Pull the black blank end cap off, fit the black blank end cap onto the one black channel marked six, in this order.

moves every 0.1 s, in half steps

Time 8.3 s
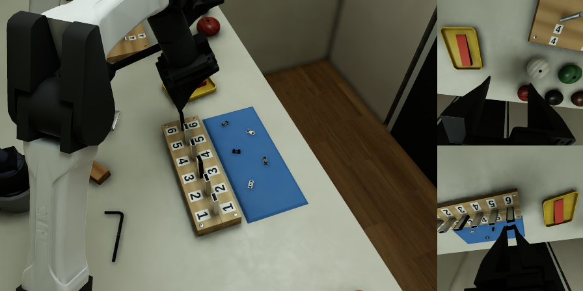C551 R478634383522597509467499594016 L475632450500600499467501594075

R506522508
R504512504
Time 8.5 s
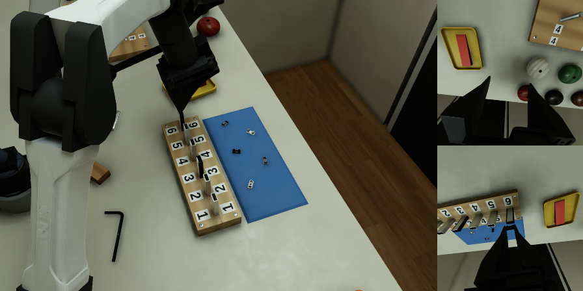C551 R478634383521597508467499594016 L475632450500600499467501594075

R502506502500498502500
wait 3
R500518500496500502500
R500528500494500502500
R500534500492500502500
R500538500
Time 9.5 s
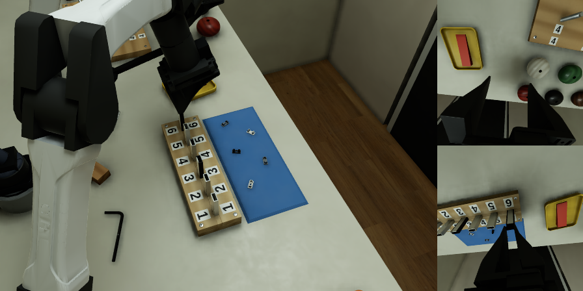C551 R478636383521598507467501594016 L475632450500600499467501594075

R484524518502500510500
R472524530508498514500
R468524536510498516500
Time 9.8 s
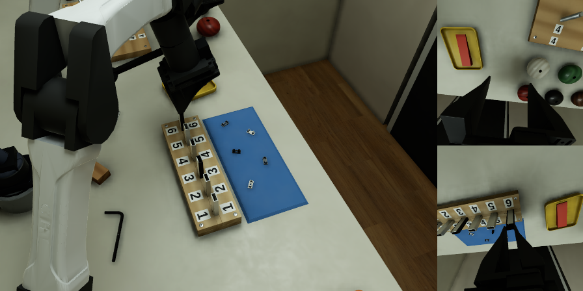C551 R477636383521598507466500594016 L475632450500600499467501594075

R466524538510498518500
R466524532508498516500
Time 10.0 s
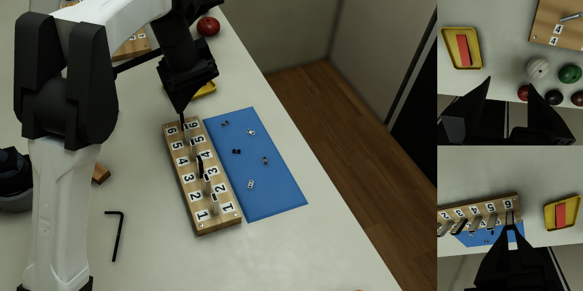C551 R476636384519598508466499594016 L475632450500600499467501594075

R462524526506498518500
R460524526
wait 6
R474528508498496524500
R484530492490496528500
R490538486488496532500
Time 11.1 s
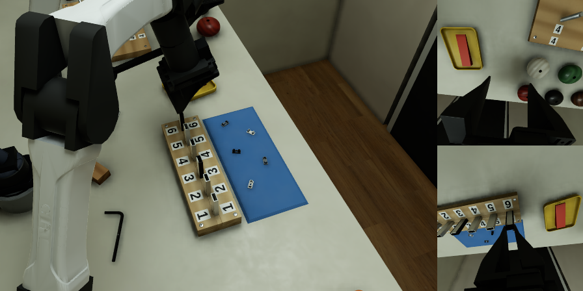C551 R476636384518598508466499594016 L475632450500600499467501594075

R492544484486496534500
R494550484486496530500
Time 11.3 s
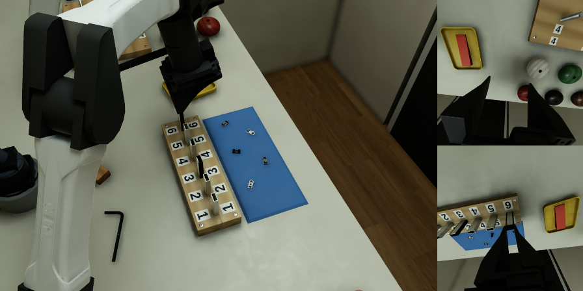C551 R477637383512599507466497594016 L475632450500600499467501594075

R498556482484496526500
R500560482482498520500
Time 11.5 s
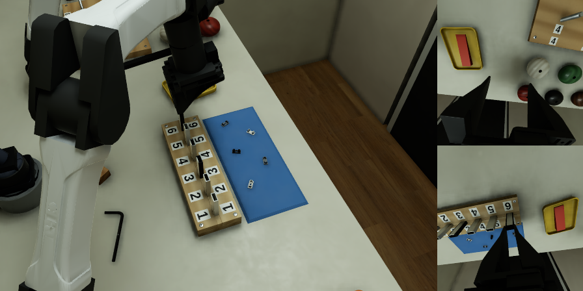C551 R477637383508599507466496594016 L475632450500600499467501594075

R502562480
R502560480
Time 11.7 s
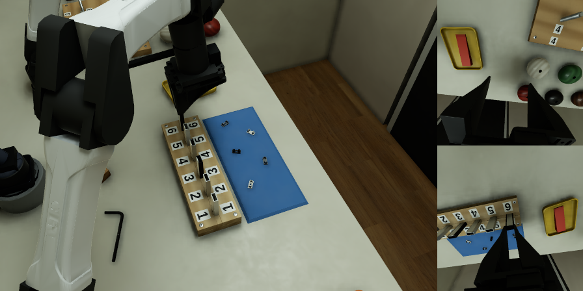C551 R477637383505600507466495594016 L475632450500600499467501594075

R502558480482498508500
hold
